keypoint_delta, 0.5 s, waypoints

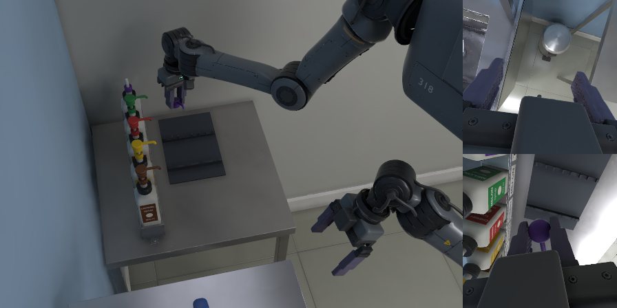R -159 1253 1200, -9 99 -8, 80 12 58, 28. L 202 1060 603, -47 87 -16, -31 0 95, 94. Base. Camera 2243, 0 78 62, 100 0 0

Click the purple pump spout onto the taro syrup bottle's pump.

R431442530500498510423489494 L500500500 B500500500
